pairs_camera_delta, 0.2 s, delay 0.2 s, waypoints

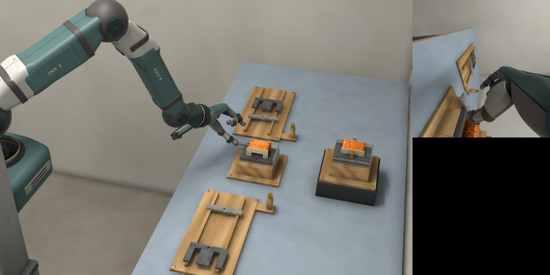R 94 -18 1767, 73 60 34, 31 -73 62, 41, tips 15 7 124, 15 83 125, 6 43 74. Base. Camera 1082, 0 -82 -57

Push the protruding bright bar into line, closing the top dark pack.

position x=-3 y=-25 z=+7 rotation rx=+26.9 ry=+2.5 rz=+14.6 grip=+3 thumb thumb_x=+0 thumb_y=-1 thumb_z=+1 index index_x=+0 index_y=+4 index_z=+0 middle middle_x=+0 middle_y=+0 middle_z=-1 | base forward=-1 left=+0 turn_left=+0.0
